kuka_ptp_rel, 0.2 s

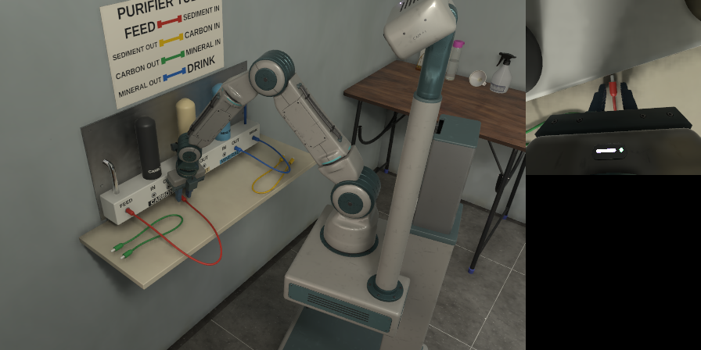R joints -2 35 4 108 -29 24 58, 607 16 20, 27 -14 -95, -45 -89 0, 26. Torso joints 428. Base. Camera -137 1039 928, 34 -76 -55, -91 -42 1

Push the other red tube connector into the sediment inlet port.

PTP_REL {A1 -0.34, A2 0.58, A3 -0.46, A4 0.12, A5 -0.25, A6 -0.72, A7 0.38}
